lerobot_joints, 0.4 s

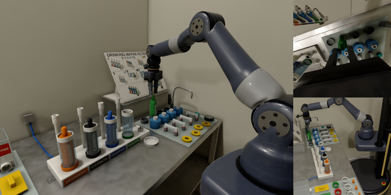R joints -1 54 47 0 79 -16, 661 12 167, 0 0 -100, 29 -96 0, 34. Torso joints 453. Base. Camera -82 498 418, 82 -49 -31, -51 -86 1
{"j1.pos": -1.1, "j2.pos": 53.9, "j3.pos": 46.8, "j4.pos": 0.0, "j5.pos": 79.4, "j6.pos": -16.0, "grip.pos": 31, "t1.pos": 452.6, "forward.pos": 0.0, "left.pos": 0.0, "turn_left.pos": 0.0}

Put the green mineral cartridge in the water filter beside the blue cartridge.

{"j1.pos": -1.1, "j2.pos": 55.4, "j3.pos": 48.8, "j4.pos": 0.0, "j5.pos": 75.9, "j6.pos": -16.0, "grip.pos": 31, "t1.pos": 452.7, "forward.pos": 0.0, "left.pos": 0.0, "turn_left.pos": 0.0}
